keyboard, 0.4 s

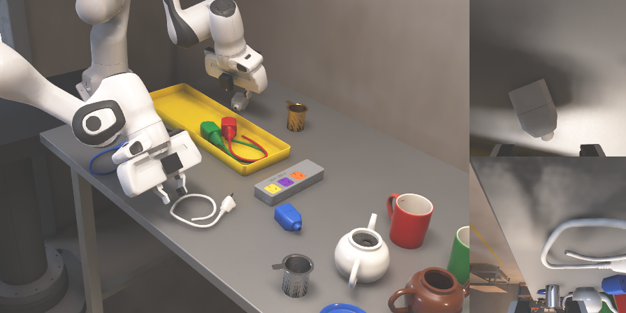R -99 789 1109, 46 79 -42, 67 0 74, 28. L 44 788 1637, 19 96 23, 78 -1 -62, 54. Camera 861, 2 53 85, 100 -4 0

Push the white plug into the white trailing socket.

L> d1 f2 w7 q8
